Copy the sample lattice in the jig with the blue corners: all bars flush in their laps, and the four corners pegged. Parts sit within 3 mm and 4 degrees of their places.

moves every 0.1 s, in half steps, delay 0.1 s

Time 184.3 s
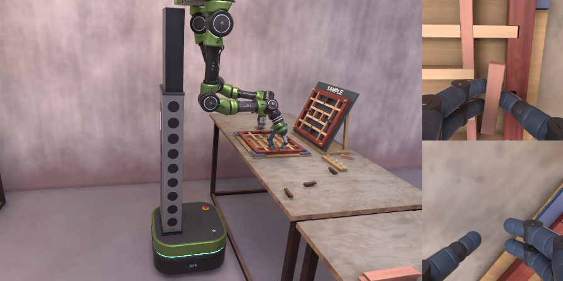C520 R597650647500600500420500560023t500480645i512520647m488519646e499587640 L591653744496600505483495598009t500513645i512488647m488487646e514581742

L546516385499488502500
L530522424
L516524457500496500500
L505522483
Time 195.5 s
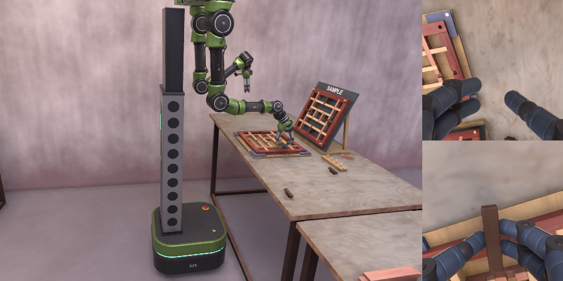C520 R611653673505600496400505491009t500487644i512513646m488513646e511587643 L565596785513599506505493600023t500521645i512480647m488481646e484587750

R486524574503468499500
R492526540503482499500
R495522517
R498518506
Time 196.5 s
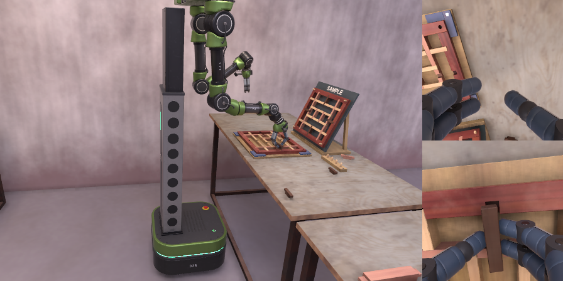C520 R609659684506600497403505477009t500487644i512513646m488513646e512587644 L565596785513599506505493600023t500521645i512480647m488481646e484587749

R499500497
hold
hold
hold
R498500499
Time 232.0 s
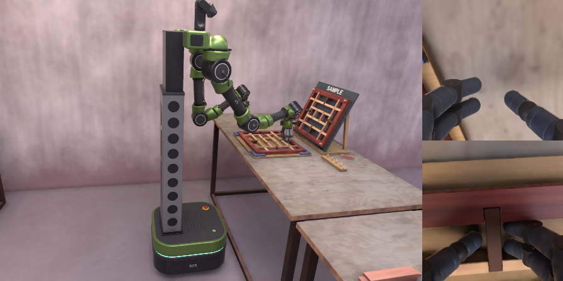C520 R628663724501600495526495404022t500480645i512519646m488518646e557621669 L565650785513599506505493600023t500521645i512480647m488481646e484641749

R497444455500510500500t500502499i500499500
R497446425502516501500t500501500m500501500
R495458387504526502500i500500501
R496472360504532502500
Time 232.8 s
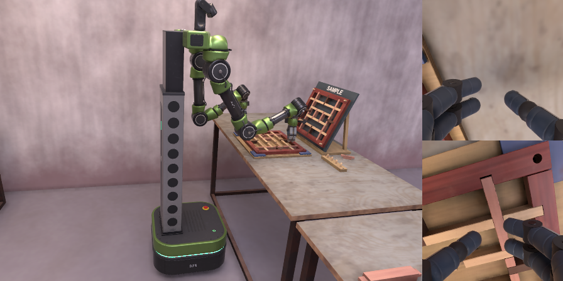C520 R628652690500600499499499400022t500480645i512519646m488519646e549630651 L565650785513599506505494600023t500521645i512480647m488481646e484641749

R494500333504546500500
R494500333503546499500
R494498333503548499500
R493498330503550499500
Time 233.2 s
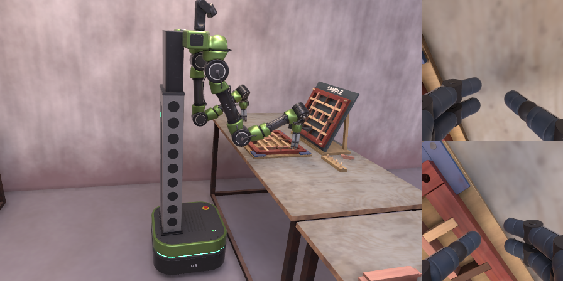C520 R627652661501600502472502404023t500480645i512520646m488519646e543634641 L565650785513599506505494600023t500521645i512480647m488481646e484641749

R493498330503550499500
R493500330503550499500
R494500333503548497500
R494498333502548496500
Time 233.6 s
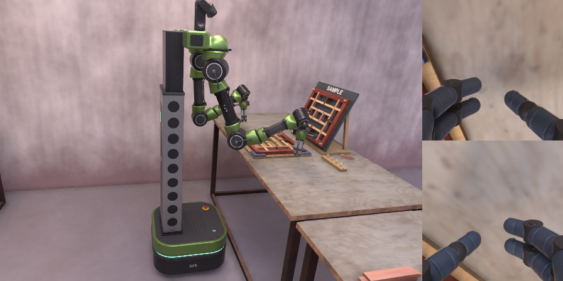C520 R626652633502600504445505416023t500480645i512520646m488519646e539635632 L565650785513599506505493600023t500521645i512480647m488481646e484641749

R494498333502548496500
R494498333502548496500
R492500332502546496500
R492498332502546496500
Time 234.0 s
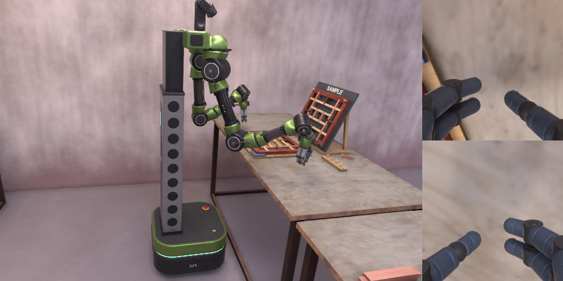C520 R626652604506600506424508435023t500480645i512520646m488519646e539633624 L565650785513599506505493600023t500521645i512480647m488481646e484641749

R494498333500544496500
R494498333500542496500
R494498333500540496500
R492498332500540494500
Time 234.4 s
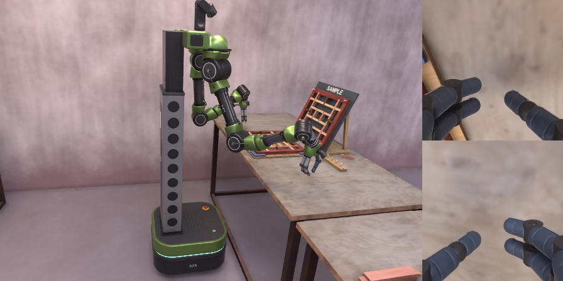C520 R625652576509599505411510456023t500480645i512520646m488519646e541630613 L565650785513599506505493600023t500521645i512480647m488481646e484641749

R491498334500538494500
R493498335500536494500
R493496335498536495500
R493496335498534495500
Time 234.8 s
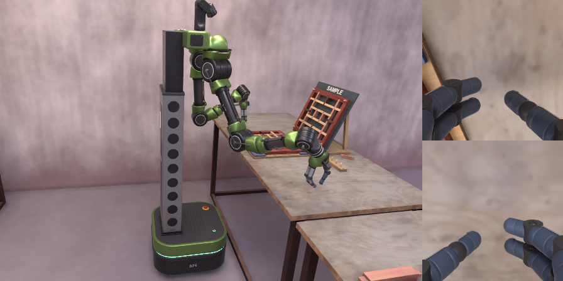C520 R625653548513599504404514477023t500480645i512520646m488519646e544623600 L565650785513599506505493600023t500521645i512480647m488481646e484641749

R493496335498532495500
R495496340498530495500
R495496357498526495500
R495496381498520495500
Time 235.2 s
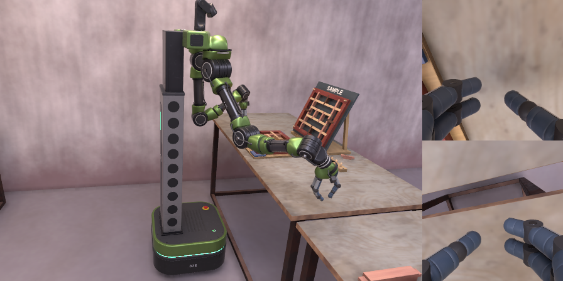C520 R624653520516599502401516495023t500480645i512520646m488519646e547611585 L565650785513599506505493600023t500521645i512480647m488481646e484641749

R496496420497514497500
R500496454
R500496480498504499500
hold
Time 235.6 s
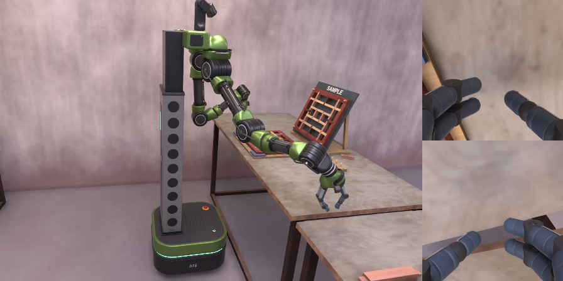C520 R624653506518598500402518503023t500480645i512520646m488519646e548603578 L565650785513599506505493600023t500521645i512480647m488481646e484641749

hold
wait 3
R498498504
R498496506
hold
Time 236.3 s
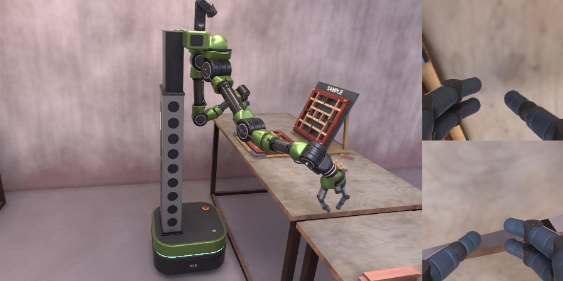C520 R624652506518598500402518504023t500480645i512520646m488519646e548603578 L565650785513599506505493600023t500521645i512480647m488481646e484641749

R498496504
hold
hold
B499499502
B497497508
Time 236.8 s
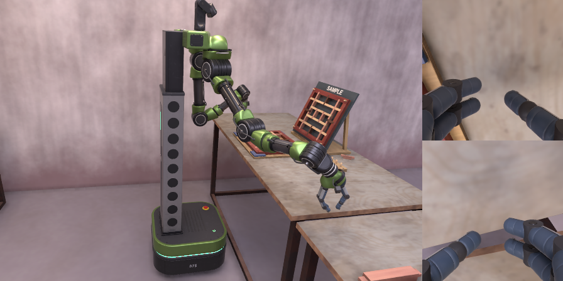C520 R624652506518598500402518503023t500480645i512520646m488519646e548603579 L565650785513599506505493600023t500521645i512480647m488481646e484641749

B494493516
B491489525
B489486534
B486483542
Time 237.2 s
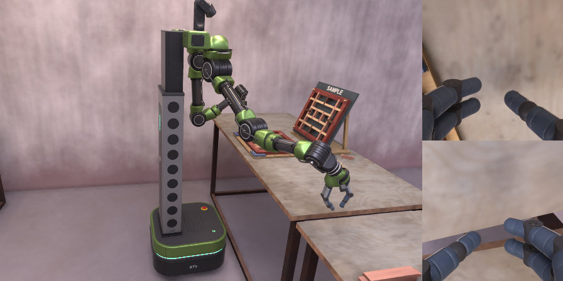C520 R632652511518598501402518498023t500480645i512520646m488519646e554603579 L557650786513599507500493600023t500521645i512480647m488481646e477641745

B483480549
B481477556
B480474563
B478471568
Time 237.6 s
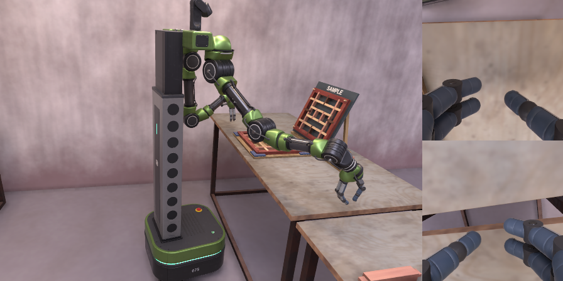C520 R653652527517598503403518483023t500480645i512520646m488519646e566603582 L536650787512599509484493599023t500521645i512480647m488481646e463641733

B476469573
B475468577
B475466580
B474465581
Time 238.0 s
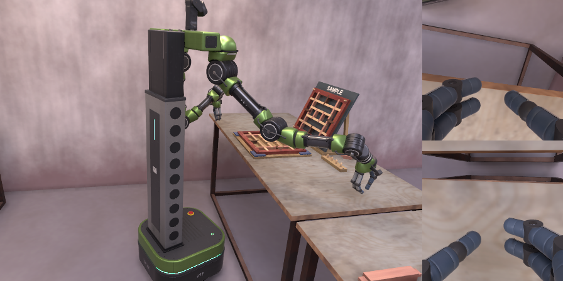C520 R679652555516598507409518462023t500480645i512520646m488519646e582603590 L507650783510599511463493593023t500521645i512480647m488481646e448641714

B473465583
B473465583
B474465583
B474466581
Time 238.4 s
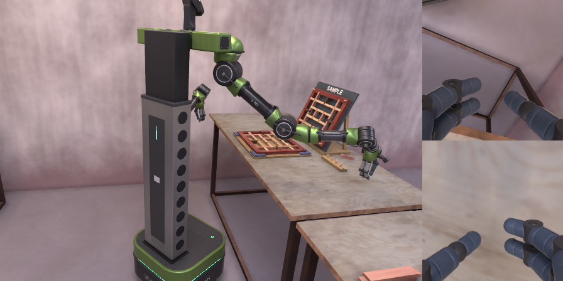C520 R699652591514598511422518441023t500480645i512520646m488519646e597603602 L477650770507599513441493581023t500521645i512480647m488481646e436641689

B475468578
L498500501 B476469574
B478471570
B479473565
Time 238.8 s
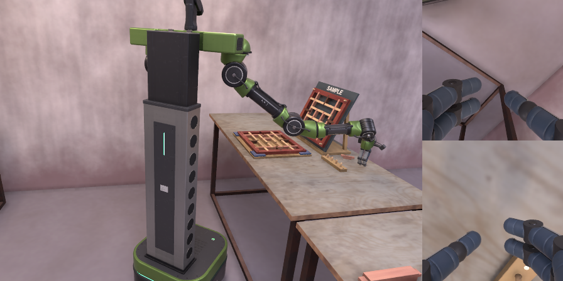C520 R709652629511598514437518424023t500480645i512520646m488519646e607603616 L452650753504599514424493565023t500521645i512480647m488481646e431641665

B481476558
B483478551
B485482544
B487485537
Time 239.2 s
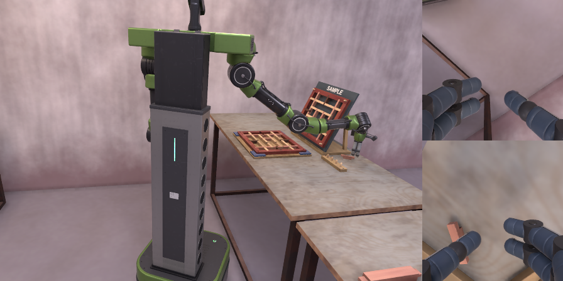C520 R711652658509598515451518415023t500480645i512520646m488519646e612603626 L437650736501599515414493551023t500521645i512480647m488481646e431641647

B490489529
B493492520
B497496511
hold
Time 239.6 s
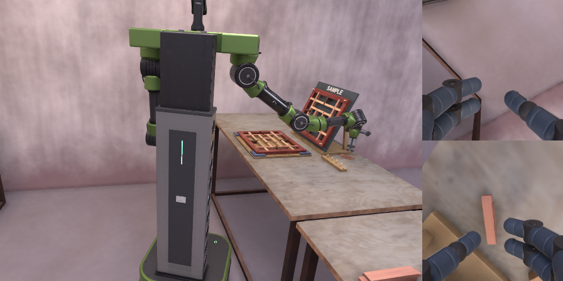C520 R710652671507598516458518411023t500480645i512520646m488519646e614603631 L431650728500599515411493545023t500521645i512480647m488481646e431641640

hold
hold
hold
hold
